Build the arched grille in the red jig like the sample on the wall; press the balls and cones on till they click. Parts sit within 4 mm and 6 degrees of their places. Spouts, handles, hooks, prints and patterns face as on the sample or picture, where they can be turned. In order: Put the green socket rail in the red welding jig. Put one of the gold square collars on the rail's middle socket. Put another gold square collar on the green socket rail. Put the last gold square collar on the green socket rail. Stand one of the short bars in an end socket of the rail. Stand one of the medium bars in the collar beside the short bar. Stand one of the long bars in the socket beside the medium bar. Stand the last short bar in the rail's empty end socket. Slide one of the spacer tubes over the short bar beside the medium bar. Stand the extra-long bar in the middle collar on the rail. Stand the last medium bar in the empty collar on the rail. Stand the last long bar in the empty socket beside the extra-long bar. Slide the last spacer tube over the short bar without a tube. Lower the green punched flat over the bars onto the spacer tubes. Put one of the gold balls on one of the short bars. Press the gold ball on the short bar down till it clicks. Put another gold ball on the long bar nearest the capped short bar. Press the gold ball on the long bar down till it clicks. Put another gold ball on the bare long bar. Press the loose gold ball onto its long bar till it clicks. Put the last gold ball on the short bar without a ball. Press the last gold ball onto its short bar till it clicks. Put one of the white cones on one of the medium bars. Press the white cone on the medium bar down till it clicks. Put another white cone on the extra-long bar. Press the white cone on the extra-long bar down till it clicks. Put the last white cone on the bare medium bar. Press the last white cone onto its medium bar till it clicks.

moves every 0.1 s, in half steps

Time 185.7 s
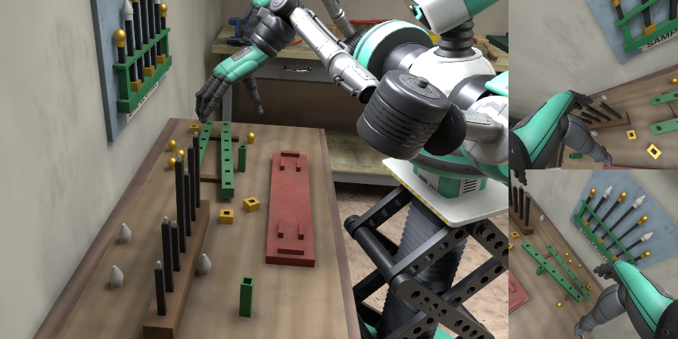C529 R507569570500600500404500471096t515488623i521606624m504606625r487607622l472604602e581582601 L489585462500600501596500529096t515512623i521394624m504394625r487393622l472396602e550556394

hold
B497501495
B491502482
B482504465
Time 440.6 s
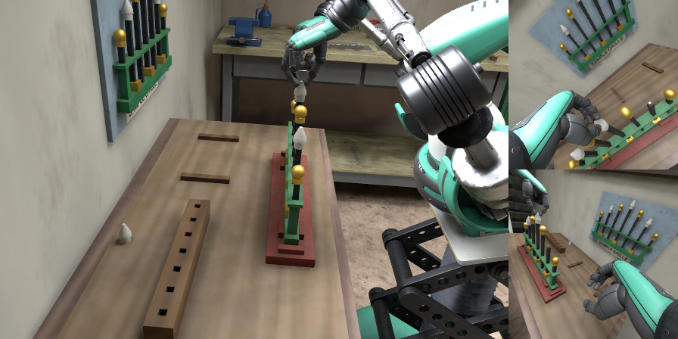C529 R539586583496591458414475456024t515527624i524566625m506566625r490540566l479539560e628598607 L526573486500600502599500485007t516463623i524441625m506440625r490459561l479460555e564549399

L488464492500498500500t500504500i500496500m500496500l500500501
L473476483503496499500t499505500i500497500r500500502l500500502
L442506469503494499500t499510501i500492501m500493500r500501503l500501502e494512484
L416532459504492500500t499513501i500490501m500490501r500501503l500501502e488524474
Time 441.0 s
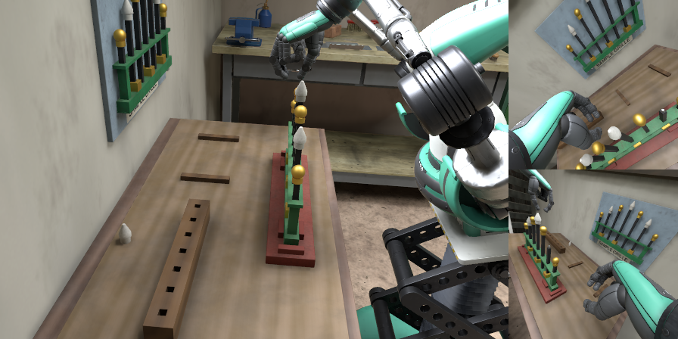C529 R539586583495591458414475456024t515527624i524566625m506566625r490540566l479539560e629598607 L518571482500600504599500488021t515470624i524434625m506434625r490459564l478461557e564549399

L406550452504492500500m500491500r500500502l500500502e482534472
L406558452502494501500i500495500r500500502e480540473
L407560453502494501500e480540477
L409562453504492502500l501500501e481540480
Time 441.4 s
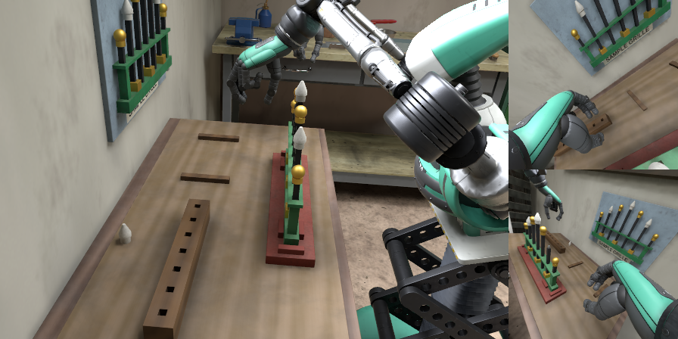C529 R539586583495591458414475456024t515527624i524566625m506566625r490540566l479539560e629597607 L498582472500600506600500493036t514479624i524428626m506427625r490460566l478460559e560557394

L411564454504492502500e482540483
L411566454504494502500e481538489
L411566454502494501500e481536493
L413566455502492501500e479538497
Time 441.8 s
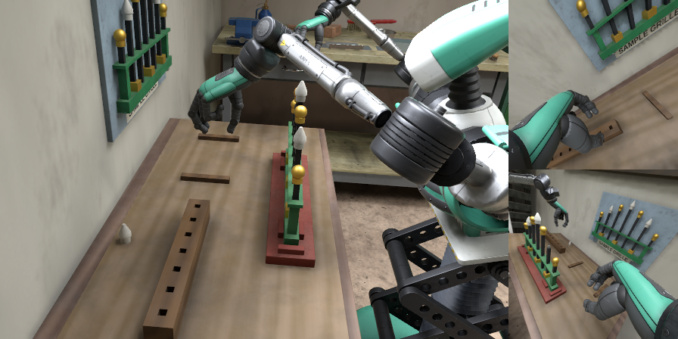C529 R539586583495591458414475456024t515527624i524566625m506566625r490540566l479539560e628598607 L480596463500600508600500498037t514479625i524427626m506427625r490460566l479461560e556565392

L413564455504492502500e476536504
L411566454504492500500e479534508
L411566454504494502500
L410564456504494502500
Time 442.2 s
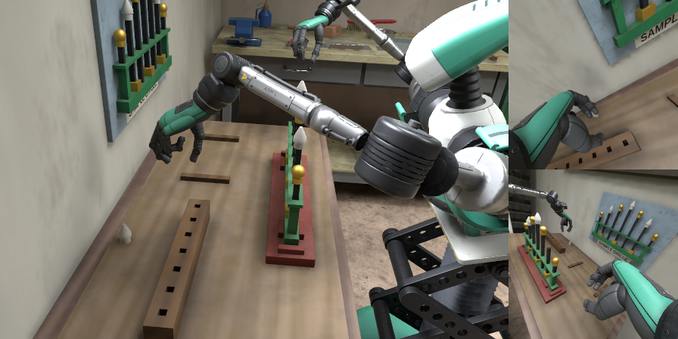C529 R539586583495591458414475456024t515527624i524566625m506566625r490540566l479539560e629597607 L462610454499600510600500503037t514479625i524427626m506427625r490460566l479461560e551572393

L412564457504492502500
L412564457504492502500
L414568458504492502500
L419572460504494502500
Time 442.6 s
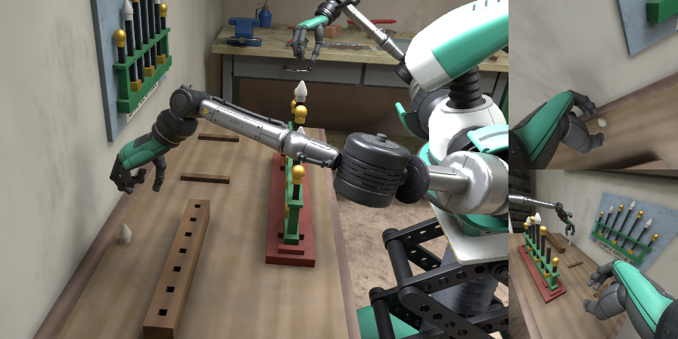C529 R539586583495591458414475456024t515527624i524566625m506566625r490540566l479539560e629597607 L443623445499599512600500508037t514479625i524427626m506427625r490460566l479461560e545581400

L435578470502494501500
L455576479502494501500
L477560492
L492540498501498503500e498512504
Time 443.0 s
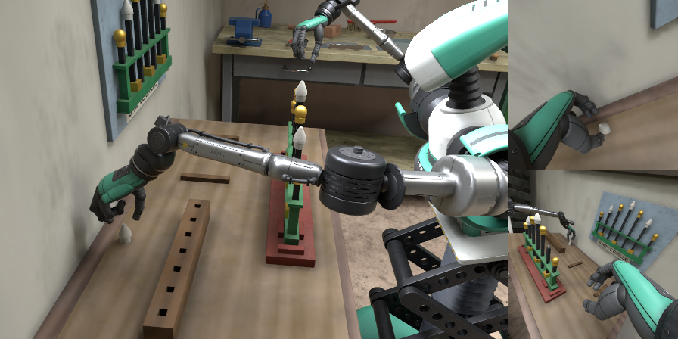C529 R539586583496591458414475456024t515527624i524566625m506566625r490540566l479539560e629597607 L435637441498599513599500511037t514479625i524427626m506427625r490460566l479461560e541591409

L499518502
hold
hold
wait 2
L502510501
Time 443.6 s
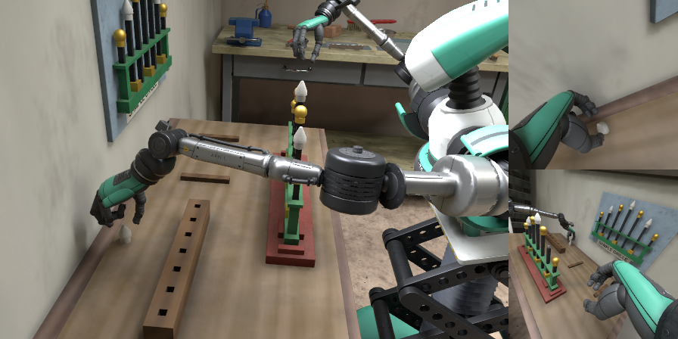C529 R539586583495591458414475456024t515527624i524566625m506566625r490540566l479539560e629598607 L435639441498599513599501511037t514479625i524427626m506427625r490460566l479461560e541591408

L501524503501498498500
L500536500
L500536500t501496500i500504500m500502500
L500530500t501494500i500506500m500504500
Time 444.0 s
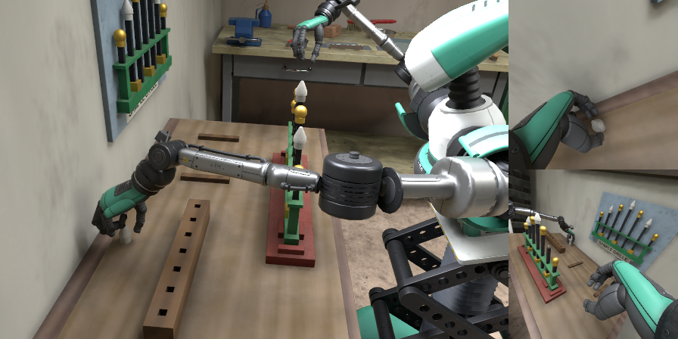C529 R539586583496591458414475456024t515527624i524566625m506566625r490540566l479539560e629598607 L435646442498599514599500512034t515477625i524429626m506428625r490460566l479461560e540593409

L500522500
Lt500495500i500506500m500504501
L500502500t500496500i500506500m500504500
Lt500496500i500506500m500505500
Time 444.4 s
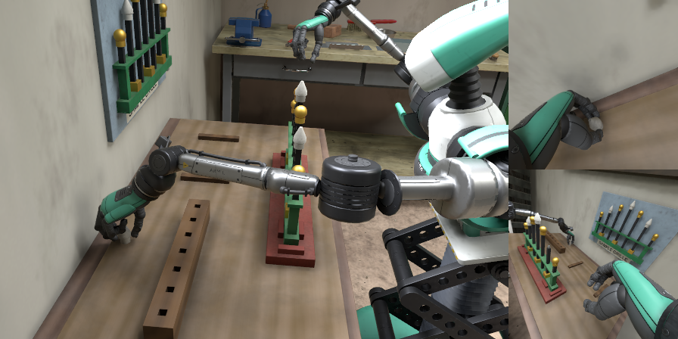C529 R539586583495591458414475456024t515527624i524566625m506566625r490540566l479539560e629598607 L435648442498599513599500512022t515472625i524436626m506433625r490460566l479461560e540595409

Lt500501500i500501500m500505500
Lm500505500
Lt500498499i499503499m501500500
Lt500492498i499505499m500500499r500500499l500500499
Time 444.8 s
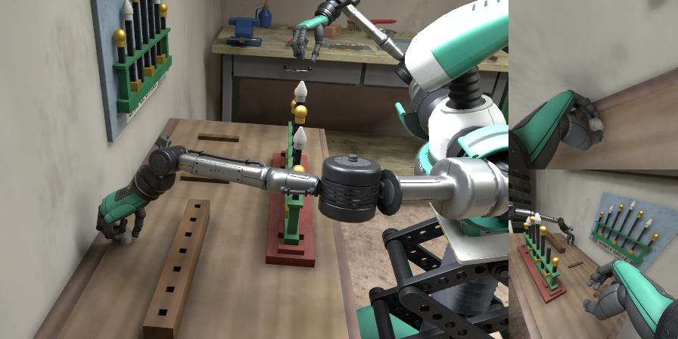C529 R539586583495591458414475456024t515527624i524566625m506566625r490540566l479539560e629598607 L435648442498599513599500512021t515473625i524437626m506436626r490460566l479461560e540595409

Lt501488498i499506499m500501499r500500497l500500497
Lm500503499
Lt501491498i499506498r500500497
L502496501r500500497l501499498
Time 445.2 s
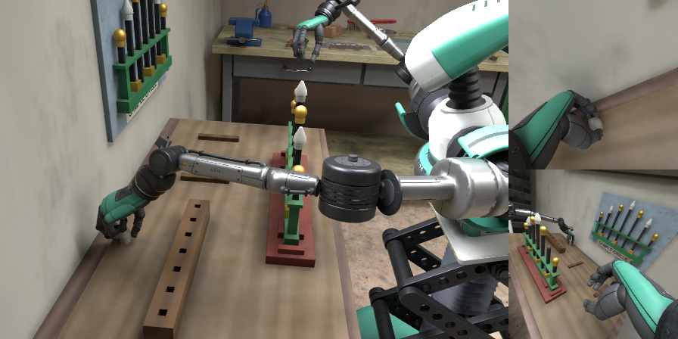C529 R539586583495591458414475456024t515527624i524566625m506566625r490540566l479539560e629598607 L435648442498599513599500512019t515471625i524438626m506436625r490460563l479461557e540595409

L504482502l501499498
L507462508r500500497l500499498
L522440528
L540428552r500500497l500500498
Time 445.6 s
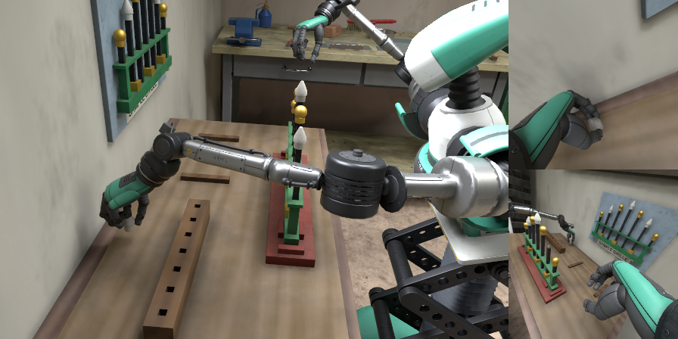C529 R539586583496591458414475456024t515527624i524566625m506566625r490540566l479539560e628598607 L438639445498599514599500512019t515471624i524438626m506436625r490460560l479459554e541591407

L553426567t502490497m500504498e516446481
L560434574r500499498l500499498
L563440578l500499498
L564446581r499499499
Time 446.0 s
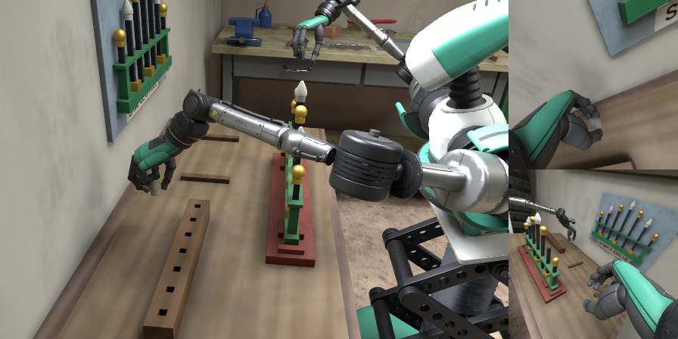C529 R539586583496591458414475456024t515527624i524566625m506566625r490540566l479539560e629597607 L451626460498599514599500512019t515471624i524438626m507436625r490459557l478459552e543581404

L566446581501506498500
L567448580501510498500r499499499e509462509
L570446577500514500500
L571448575500516500500
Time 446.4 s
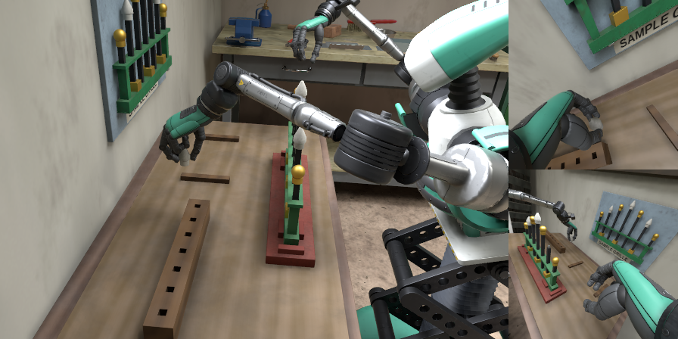C529 R539586583496591458414475456024t515527624i524566625m506566625r490540566l479539560e628598607 L465616476499599514600500505019t515471624i524438626m507436625r490458557l478459551e545574406

L574446574500518500500
L578448569501518498500
L582448567501518498500e513466510
L583448563501518498500
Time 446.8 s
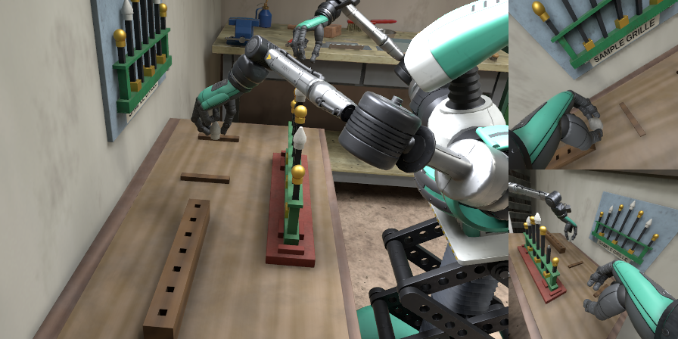C529 R539586583496591458414475456024t515527624i524566625m506566625r490540566l479539560e628598607 L481605490501599514600500492019t515471624i524438626m507436625r490458557l478459551e547568408

L584448561500518500500
L586450558500518500500
L587450554500516500500
L591448551500516500500e515468516
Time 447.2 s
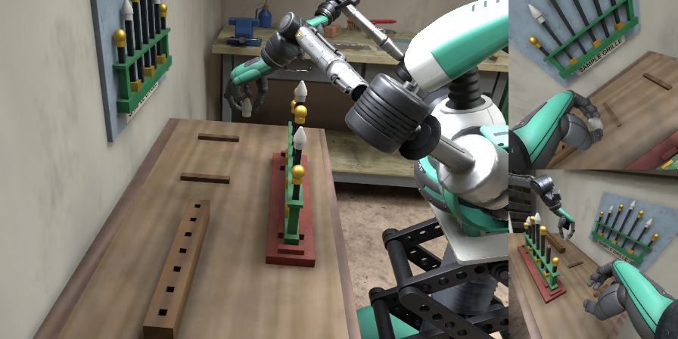C529 R539586583496591458414475456024t515527624i524566625m506566625r490540566l479539560e628598607 L499595502502599514598501481019t515471624i524438626m507436625r490458557l478459551e550562410

L594450550501518498500e516466518
L594452550501518498500e517468521
L592460549500518500500e513474524
L590470548500516500500e512478526
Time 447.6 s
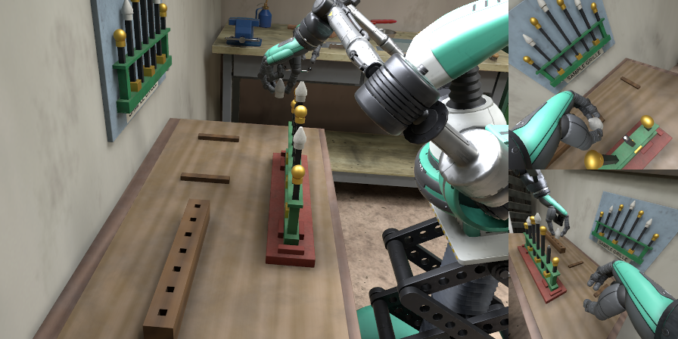C529 R539586583496591458414475456024t515527624i524566625m506566625r490540566l479539560e629598607 L518586512504599513595501469019t515471624i524438626m507436625r490458557l478459551e553556414

L574488539500516500500e507486519
L555510528499516497500e499498511
L528520515501512498500
L511526505
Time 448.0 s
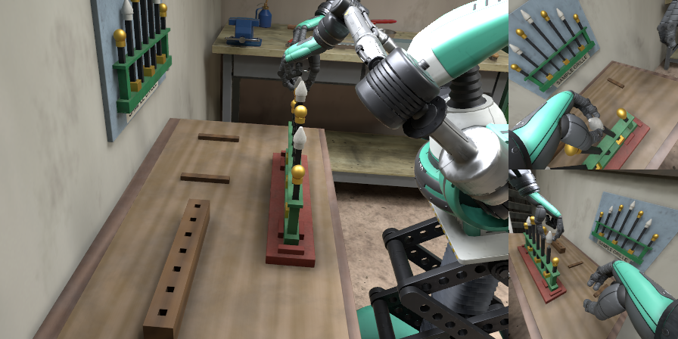C529 R539586583495591458414475456024t515527624i524566625m506566625r490540566l479539560e629597607 L528588517506599513592500460019t515471624i524438626m507436625r490458557l478459551e554554417

L500520500
hold
hold
hold
hold
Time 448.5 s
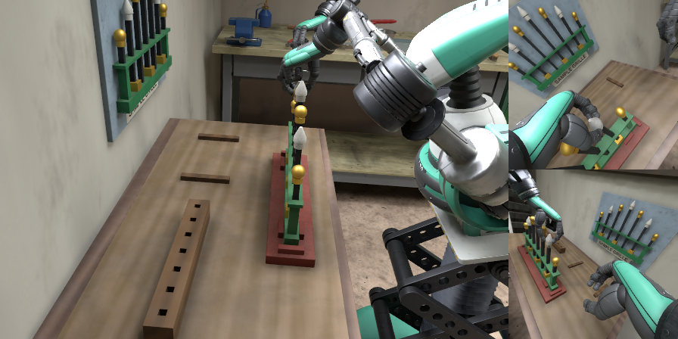C529 R539586583495591458414475456024t515527624i524566625m506566625r490540566l479539560e629597607 L528590517506599513592500460019t515471624i524438626m507436625r490458557l478459551e553556416

hold
L500500500
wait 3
L500502500
L500506500
L500510500
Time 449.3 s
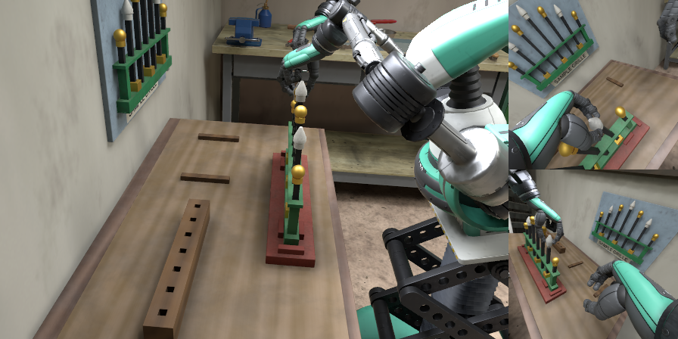C529 R539586583495591458414475456024t515527624i524566625m506566625r490540566l479539560e629597607 L528591517506599513592500460019t515471624i524438626m507436625r490458557l478459551e553556416

L501510498
L501508498
L501506498
L500504500
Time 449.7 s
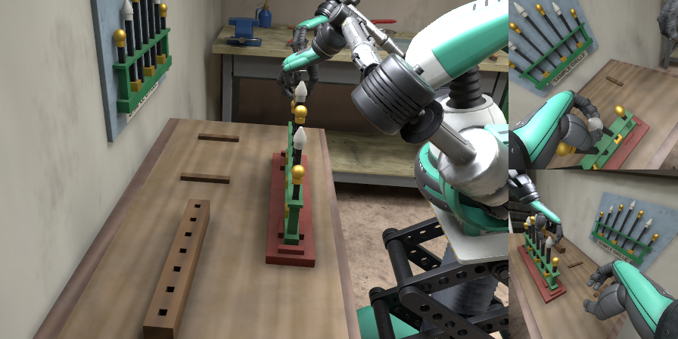C529 R539586583495591458414475456024t515527624i524566625m506566625r490540566l479539560e629597607 L528593517506599513592500460019t515471624i524438626m507436625r490458557l478459551e552557416

hold
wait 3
L500500500
L500502500t501493498m499503499r500499499
L500504500t500498500i500502500m500501500
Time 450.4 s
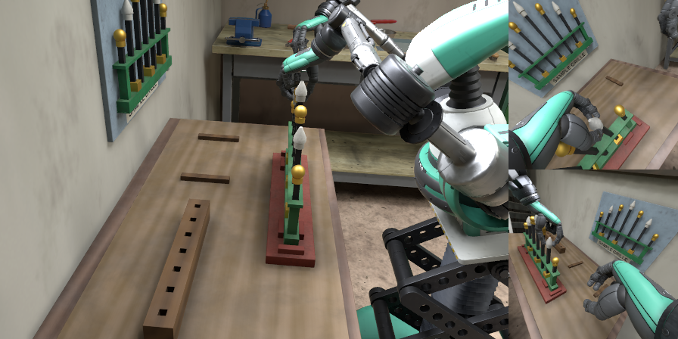C529 R539586583495591458414475456024t515527624i524566625m506566625r490540566l479539560e629597607 L527594517506599513592500460020t515471624i524438626m506436625r490458556l478459551e552557416

Lt500501500i500499500m500499500r500501500
L501502498t500501500i500498500m501498500r500501500
Lt500501500i500498500m500498500
L502502496t500502500i500497500m500497500
L504498497t500503500i500497500m500497500
